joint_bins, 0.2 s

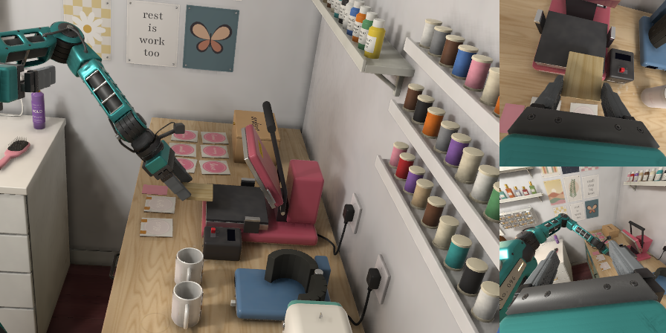R joints 60 29 -9 124 -73 78 -5, 334 -57 530, 5 98 -20, 100 -4 6, 94. L joints 91 62 -119 100 -142 41 78, 560 351 117, 66 8 -74, 12 -99 0, 70. Torso joints 163. Camera 728 -907 869, -1 88 -47, 99 7 11

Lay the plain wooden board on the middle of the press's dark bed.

130 128 128 127 128 128 129 255 133 118 119 92 154 104 104 164 126
